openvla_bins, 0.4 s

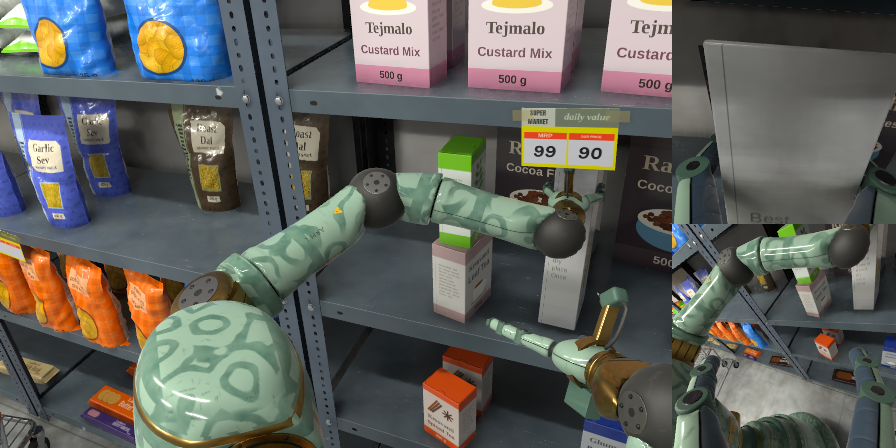R 199 106 568, -18 -13 98, 96 21 20, 83, tips 0 -50 96, 0 49 97. L 376 -62 925, 44 -44 78, 89 14 -42, 55, tips 0 37 96, 0 -29 97. Camera 697, -10 -86 -49

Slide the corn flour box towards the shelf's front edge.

128 128 128 128 128 128 255 128 128 128 128 128 128 119 148 103 128 129 128 122 128 128 128 128 126 129
